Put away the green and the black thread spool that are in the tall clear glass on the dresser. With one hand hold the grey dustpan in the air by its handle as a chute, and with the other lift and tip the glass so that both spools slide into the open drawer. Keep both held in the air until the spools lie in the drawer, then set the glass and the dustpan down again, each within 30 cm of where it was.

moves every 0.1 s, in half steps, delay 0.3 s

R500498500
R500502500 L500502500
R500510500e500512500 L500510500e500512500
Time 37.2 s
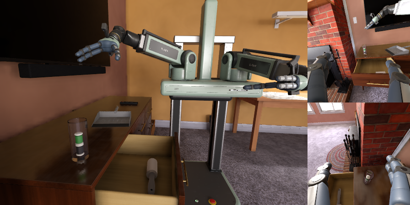C511 R448487406487550414401498514126t500425646i512574647m488574647e476462471 L593509392401507490492521597126t500575645i512426647m488426647e648499422

R500524500e500524500 L501522498e500524500
R501538498e500538500 L501538498e500538500
R501548498e502546501 L501548498e500548500
R503554499e502554501 L502554501e500554500
R502558501e502558501 L502558501e500560500
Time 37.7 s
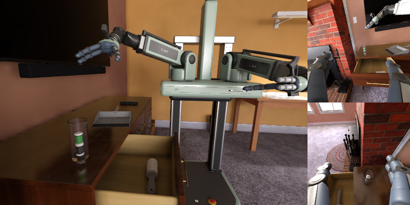C511 R447489406487550414401498514126t500425646i512574647m488574647e476465471 L593511392401507490492521597126t500575645i512426647m488426647e648502422

R500556500e500558500 L502556501e500558500
R500558500e500560500 L500560500e500560500
R500558500e500558500 L500558500e500560500
R500558500e500558500 L500558500e500560500
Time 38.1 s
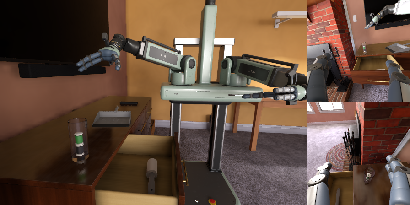C511 R448498406487550414401498514126t500425646i512574647m488574647e476474471 L593520392401507490492522597126t500575645i512426647m488426647e648512422

R500556500e500558500 L500556500e500558500
R500560500e500560500 L500560500e500560500
R501552498e500554500 L501554498e500554500
R501548498e500550500 L501550498e500550500
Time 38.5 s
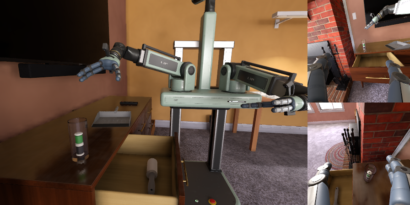C511 R447508406487550414401498514126t500425646i512574647m488574647e476484471 L593530392401507490492521597126t500575645i512426647m488426647e648521422

R501544498e500546500 L501544498e500546500
R502546501e500548500 L500546500e500548500
R502548501e500550500 L500548500e500548500
R500544500e500546500 L500544500e500546500
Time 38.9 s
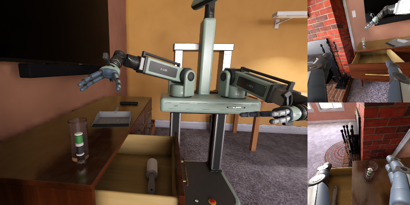C511 R447516406487550414401498514126t500425646i512574647m488574647e476492471 L593539392401507490492521597126t500575645i512426647m488426647e648530422

R500548500e500550500 L500548500e500550500
R500552500e500554500 L502552501e500554500
R500550500e500554500 L502550501e500554500
R500540500e500544500 L502540501e500544500
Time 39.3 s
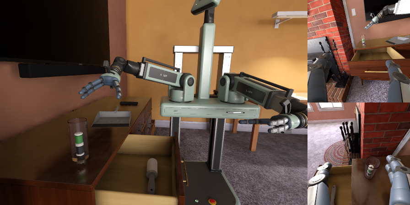C511 R448523406487550414401498514126t500425646i512574647m488574647e476498471 L593545392401507490492521597126t500575645i512426647m488426647e648536422

R500526500 L500526500
hold
hold
L501502498
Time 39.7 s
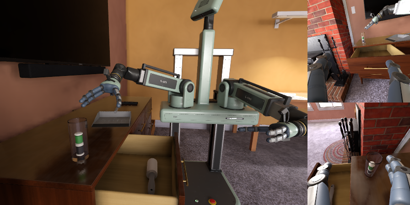C511 R447532406487550414401498514126t500425646i512574647m488574647e476508471 L593554392401507490492521597126t500575645i512426647m488426647e648545422

hold
hold
hold
R495498515502500501500t500504500i500496500m500496500 L475500501t500496500i500505500m500505500
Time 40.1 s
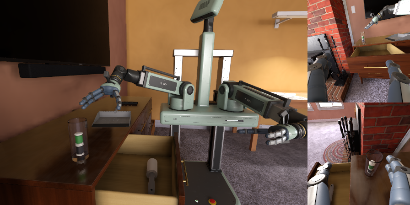C511 R447533406487550414401498514126t500425646i512574647m488574647e476508471 L593555392401507490492521597126t500575645i512426647m488426647e648546422

R485496535504500500500t500512500i500488500m500488500 L446500500t500488500i500512500m500512500
R469492556513498500500 L410500501503498499500t500488500i500512500m500512500
R458488573523498498500t500510499i500490499m500490499 L386502500504494497500t500490500i500511500m500511500
R460490587532498498500t500507499i500490499m500490499 L370502503506492496500t500493500i500510500m500510500
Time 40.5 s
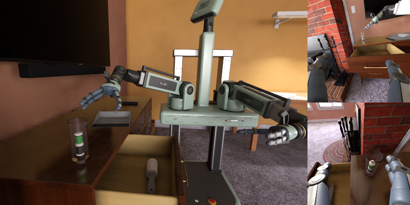C511 R447533407487550414401498514126t500428646i512571647m488571647e476508473 L591555392401507490492521597126t500573646i512429647m488429647e646546422

R470492599539496498500t500506500i500489500m500489500 L365500505506490496500t500494500i500504500m500504500
R479496606542496497500t500506500i500488500m500488500 L363500509506490496500t500495500i500504500m500504500
R485498609544496498500t500506500i500487500m500487500 L363498509506490496500t500503500
R487500610543496499500t500508500i500488500m500488500 L362500511507490495500t500493501i500511500m500511500
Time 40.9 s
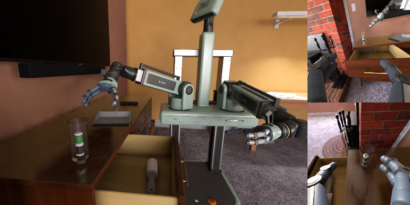C511 R441532419488560421401497513098t500441645i512556646m488556646e469501479 L573556392401509488490519598098t500559646i512444647m488444647e630545424

R488504611543496499500t500508500i500488500m500488500 L362498511507490495500t500498500i500502500m500502500
R489506614544496498500t500509500i500495500m500495500 L361498512506490496500t500494500i500503500m500503500
R492508613544496498500t500509500i500495500m500495500 L361498512506490496500t500500499i500496500m500496500
R494510614544496498500t500509500i500496500m500496500 L363500513506490496500
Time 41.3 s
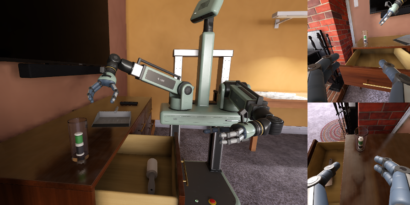C511 R438532437490577437401495509076t500449645i512542647m488542647e466493485 L551556393402511483485516598088t500555647i512450647m488450647e613543428

R496514613544496498500t500510500 L363500513506490496500
R496516613544496498500t500506499i500494499m500494499 L362500515506490496500
R496518613544496498500t500504500i500499500m500499500 L362498515506490496500
R496518613546496499500t500508499i500494499m500494499 L362498515507490495500
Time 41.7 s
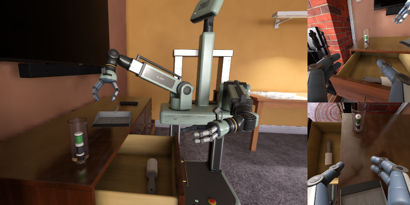C511 R437534454492588454400494506061t500458646i512536647m488536647e464490488 L532556395403514479481513597088t500553646i512448647m488448647e599543430

R496520613546496499500t500501500i500502500m500502500 L364498516507490495500
R496522613547496499500 L364500516507490495500
R495526612548496498500i500503501m500503501 L365500514506490496500
R493526606550496499500 L367500515508490497500
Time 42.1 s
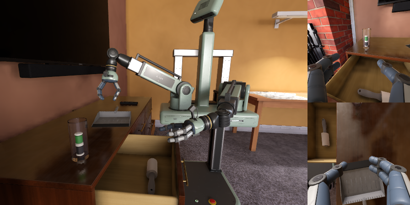C511 R436537475494598479400494502046t500467645i512531646m488531646e462488493 L506556397405518474476510597090t500554646i512447647m488447647e576541434

R492528604551496497500 L372500513509490496500
R490528598550496499500 L377502512509488496500
R490532594550496499500 L385502511507488495500
R490532585550496499500 L393502508506488496500
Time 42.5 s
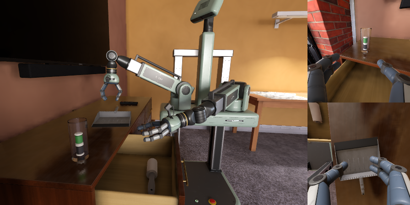C511 R435542493495600505400495499051t500465645i512534647m488534647e461491495 L485556400407521470471507595090t500554646i512447647m488447647e556540436

R492536577551496497500 L401502505506490496500
R492538568550494499500 L411504504507490495500
R493540562550494499500 L419506501507490495500
R494540551540496500500 L434508498506492496500
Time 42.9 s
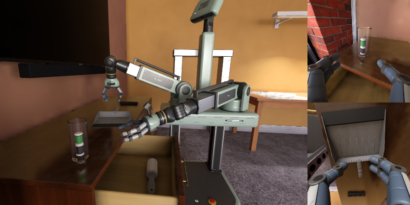C511 R433547509496595532400497496051t500465645i512534647m488534647e459498494 L466557401410525465465503594090t500554646i512447647m488447647e539539438

R498538539530498499500 L447508493505494498500
R498528526 L467506494
L482504495
R502506505
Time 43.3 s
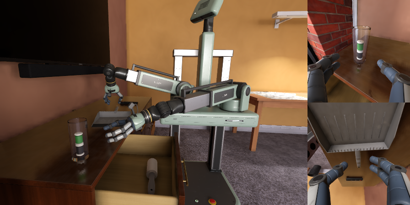C511 R432554520496584554400500493051t500465645i512534647m488534647e458509492 L453559401412529462460501592090t500554646i512447647m488447647e526539439

R502500501502500501500
hold
hold
hold
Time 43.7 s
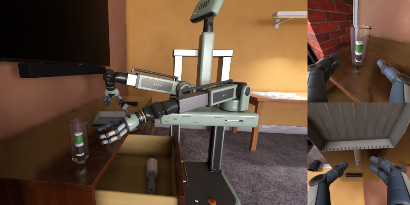C511 R432557522496581558400500492051t500465645i512534647m488534647e458511492 L450560401413530461459500591090t500554646i512447647m488447647e524539438

hold
hold
R504496500 L503496499
R505494498
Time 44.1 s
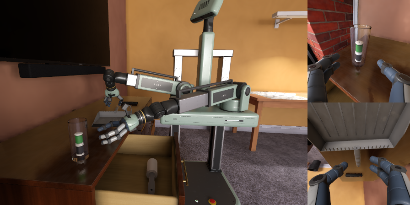C511 R431557522496581559400500492051t500465645i512534647m488534647e458512492 L449560401413530461459500591090t500554646i512447647m488447647e524539438

hold
hold
L503498499
hold
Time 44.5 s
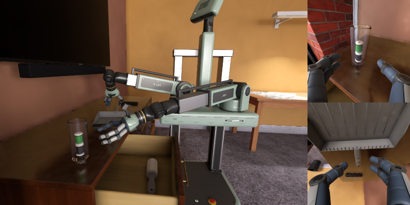C511 R432556522496581559400500492051t500465645i512534647m488534647e459511492 L450559401413530461459500591090t500554646i512447647m488447647e524539438

hold
R503512513t500502500i500497499m500497499 L484500492t500496500i500501500m500501500
R503526524t500509499i500492499m500492499 L462504483t500489500i500506500m500506500
R504540536t500504501i500495500m500495500 L441508474t500496500i500504500m500504500
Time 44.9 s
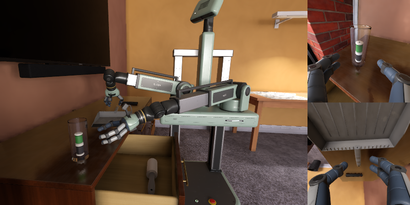C511 R432556522496581559400500492051t500465645i512534647m488534647e459511492 L450559401413530461459500591090t500554646i512447647m488447647e524539438

R503548542t500502500i500498500m500498500 L430512471t500498500i500504500m500504500
R503548542t500511497i500491498m500491498 L430514469i500504500m500504500
R501544537t500503500i500498500m500498500 L438514473i500504500m500504500
R502534528t500511498i500492499m500492499 L453512478t500498500i500504500m500504500
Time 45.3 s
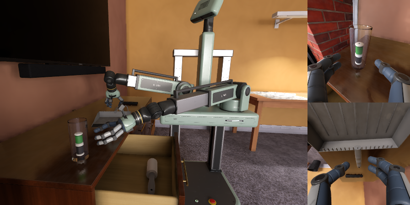C511 R432561526496581559400500492041t500470645i512529646m488529646e459516496 L443560398413530461459500591079t500547646i512451647m488451647e516540435

R502524519t500501501i500499501m500499501 L468508484t500497500
R502514510t500512497i500490498m500490498 L482504491t500499500
Rt500501500i500499500m500499500 Lt500489499i500509499m500509499
Rt500495502i500502501m500502501 Lt500498500i500503500m500503500
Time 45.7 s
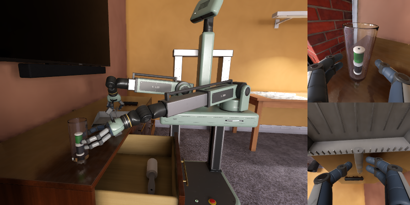C511 R432568532496581559400500492027t500478644i512523646m488523646e460521500 L434563394413530461459500591075t500547646i512455647m488455647e507542431

Rt500495502i500503501m500503501 L501498498t500488499i500510499m500510499
Rt500508498i500493499m500493499 Lt500495500i500505500m500505500
Rt500521492i500484495m500484495 Li500501500m500505500
Rt500503501i500497501m500497501 Lt500495500i500504500m500504500
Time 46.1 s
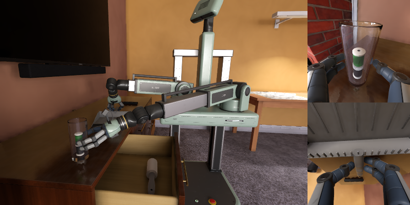C511 R432570533496581559400500492025t500479645i512521646m488521646e460522501 L432564393413530461459500591064t500541645i512460647m488460647e506543430

Rt500500501i500499500m500499500 Lt500483496i500513498m500512498
Rt500511496i500491497m500491497 Lt500472492i500522496m500521496
Rt500522489i500482493m500482493 Lt500470491i500524495m500523495
Rt500524487i500481492m500481492 Lt500470490i500525494m500524494
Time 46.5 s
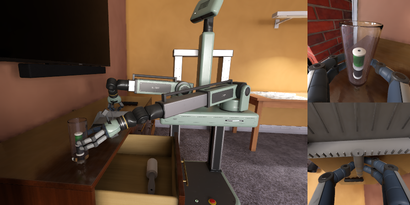C511 R432570533496581559400500492017t500484644i512518646m488518646e460522501 L432564393413530461459500591058t500538646i512462647m488463647e506543430

R502494501t500524487i500480492m500480492 L503496499t500470491
R501484498504500500500 L503490499
R500470496509500500500 L503482499i500525494
R498446490517500502500 L503468499
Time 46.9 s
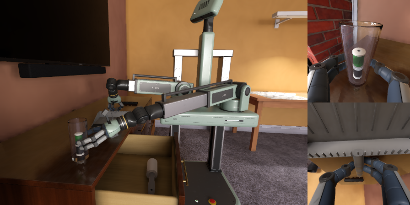C511 R432570533496581559400500492014t500485644i512516645m488516645e460522501 L432564393413530461459500591055t500536645i512463646m488464646e506543430

R496424487523500503500 L503458499
R492410485526500502500 L503452499
R490404484528500503500 L503450499
R491404482526500502500 L500452500
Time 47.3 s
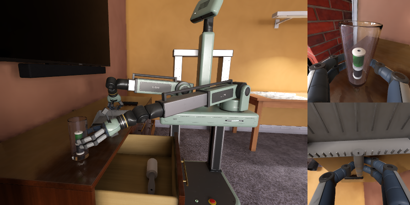C511 R432564532495577563400500492014t500485644i512516646m488516645e460518497 L432561393413530461459500591054t500535645i512463646m488464646e506540430

R491402482526500502500 L501454498
R489404481524500501500 L502458501
R489404481522500500500 L503460499
R491416482520500501500 L503466499
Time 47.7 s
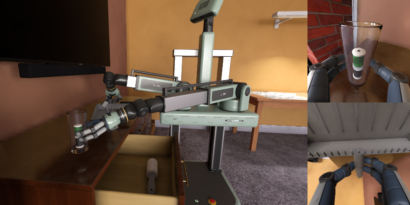C511 R430549530494567574400500492014t500485644i512516646m488516645e458511490 L432554393413530461459500591054t500535645i512463646m488464646e506533430

R492432485515500501500 L503472499
R497456489 L503480499
hold
hold
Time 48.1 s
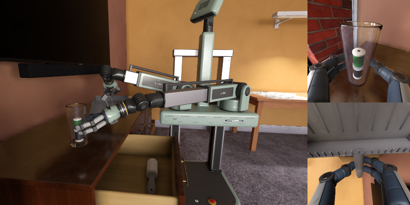C511 R428535527494558581400500492014t500485644i512516646m488516645e455505484 L432548393413530461459500591054t500535645i512463646m488464646e506529430

R503496499502500501500
hold
hold
hold
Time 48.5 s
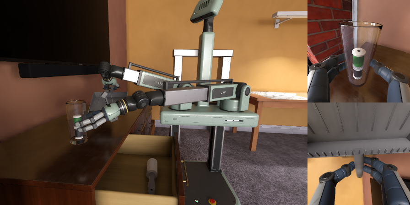C511 R428531527494555583400500492014t500485644i512516646m488516645e455503483 L432546393413530461459500591054t500535645i512463646m488464646e507528430

R505492478500494500500 L513484493500502500500
R508488454500486500500 L522474487
R511490429500472500500 L536468478497504501500
R514496415497462501500 L543472473493506501500
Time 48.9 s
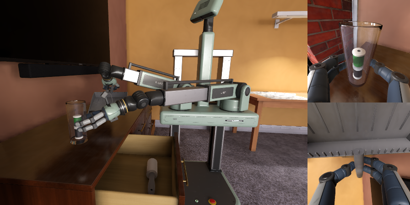C511 R428531526493555583400500492014t500485644i512516646m488516645e455503483 L432546393413530461459500591054t500535645i512463646m488464646e507528430

R516504403497456501500 L549478469482506500500
R519508393497452501500 L555484467472506497500
R521512385500452500500 L559488467463506497500
R522514377500452500500 L564492467460506495500
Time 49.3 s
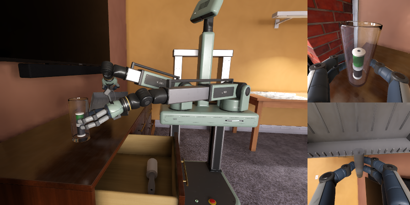C511 R429530516481555581403500477014t500485644i512516646m488516645e464503475 L437542390412529463462502592054t500535645i512463646m488464646e513525426

R522516372500454500500 L566494467459506497500
R526516370499454502500 L568496467460506495500
R527516368501456503500 L568500467462506496500
R529516369503456504500 L567502469462506496500
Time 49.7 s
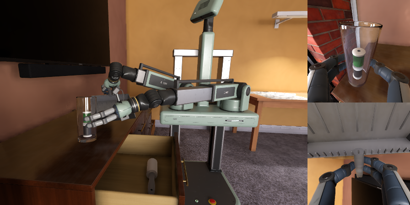C511 R431533497460555573412500452014t500485644i512516646m488516645e477506464 L446541385411523461465521591054t500535645i512463646m488464646e522527424

R529516369504458505500 L567504469462504496500
R531514370504458505500 L566506471462504494500
R532514371504460506500 L568508472462504494500
R532516371504460506500 L567510474464504495500
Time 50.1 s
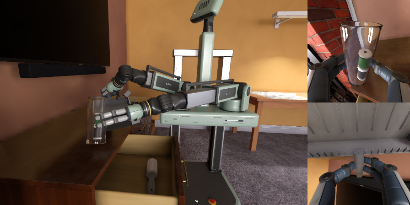C511 R435536475442553562427500432014t500485644i512516646m488516645e488509454 L457541380410517459469540586054t500535645i512463646m488464646e532531420

R534516371504458506500 L569512475462504494500
R534516371504456506500 L568516476462504494500
R537516371503456508500 L567518478461504493500
R536518372503454508500 L567520478461504493500
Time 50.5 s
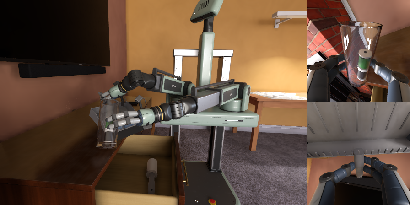C511 R439538454428549549444499417014t500485644i512516646m488516645e498513443 L467543375410511459472558577054t500535645i512464646m488464646e542535418

R536520377502454510500 L565522482459504493500
R537520384502452510500i500479491 L565526484457504492500
R537522393500452509500 L560526488457504492500
R535522401500452509500 L554526491457504492500
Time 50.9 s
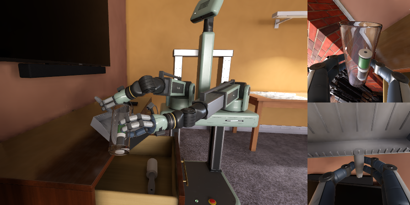C511 R444541433416545531465499406014t500485644i512516646m488516645e507517436 L478546371409505459476574563054t500535645i512464646m488464646e551541415

R532526415500454509500 L547526495456502493500
R528530427500456509500 L541528499454502492500
R523534447501466507500 L532526503462502494500
R519534463500476504500 L523520507471500494500
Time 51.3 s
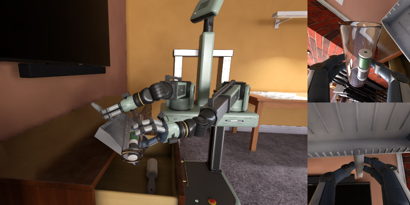C511 R449545415409540508491499400013t500485644i512516646m488516645e515523434 L487550369408500460481588544054t500535645i512464646m488465646e559547413

R513524480 L512512506484500496500
R507514490
L504502502
hold
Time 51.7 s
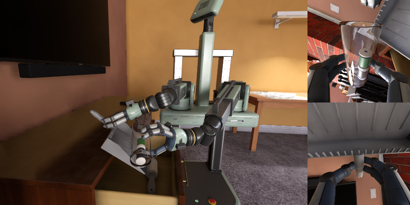C511 R453551406407536491509499400013t500485644i512516646m488516645e518528435 L492555370408495462484595526054t500536645i512464646m488465646e563552414

hold
hold
hold
hold
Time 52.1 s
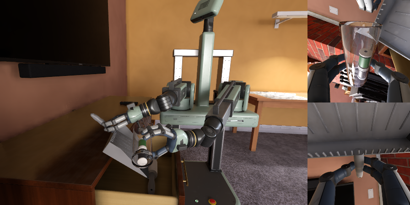C511 R453552405407536490511499401013t500485644i512516646m488516645e518529435 L493555370408495462485596524054t500536645i512464646m488465646e563553414

R499496502 L499496502
hold
hold
hold
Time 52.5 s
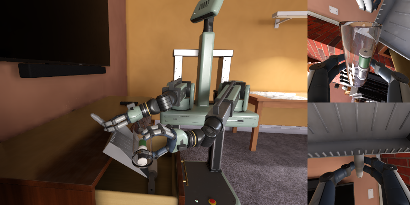C511 R453552405407536490511499401013t500485644i512516646m488516645e518529435 L493555370408495462485596524054t500536645i512464646m488465646e563553414

L500498500488500501500
L500500500478500500500
L500500500467500499500
L502500501462500496500
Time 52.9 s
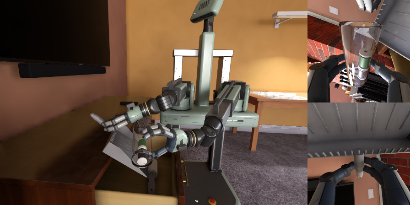C511 R453552405407536490511499401013t500485644i512516646m488516645e518529435 L493555370408495462485596524054t500536645i512464646m488465646e563553414

L503498499459500497500
L503498499459500497500
L501498498459500497500
L501498498459500497500
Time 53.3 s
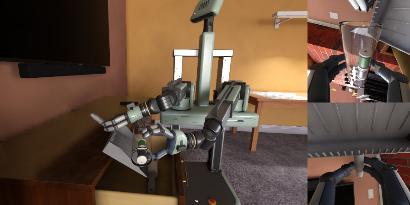C511 R453552405407536490511499401013t500485644i512516646m488516645e518529435 L492555370408489463486599507054t500536645i512464646m488465646e563556413

L501498498457500496500
L501498498457500496500
L501498498459500497500
L501500498459500497500
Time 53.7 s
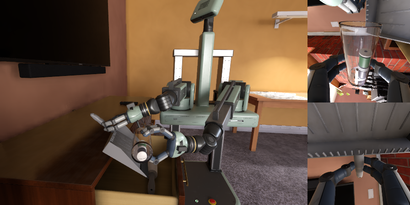C511 R453552405407536490511499401013t500485644i512516646m488516645e518529435 L492555370407483466488598484054t500536645i512464646m488465646e563560411

L502500501459500497500
L502500501459500497500
L502498501465500498500
L501498498471500499500
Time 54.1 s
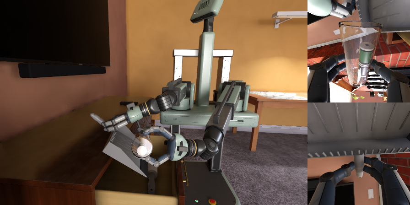C511 R453552405407536490511499401013t500485644i512516646m488516645e518529435 L492556370407477471490592462054t500535645i512464646m488465646e563562407

hold
hold
hold
hold
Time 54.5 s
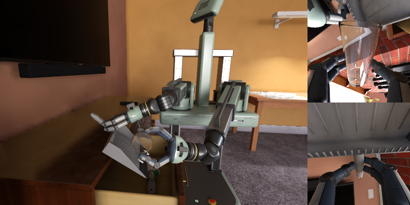C511 R453552405407536490511499401014t500485644i512516646m488516646e518529435 L493556370407474476491583445054t500535645i512464646m488465646e563565405

hold
hold
hold
hold
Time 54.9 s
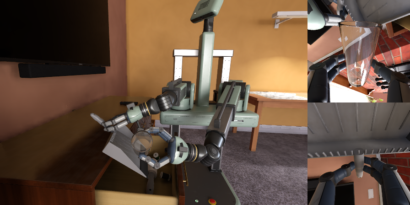C511 R453552405407536490511499401014t500485644i512516646m488516646e518529435 L493556370407473476491582443054t500535645i512464646m488465646e563565405

hold
hold
hold
hold
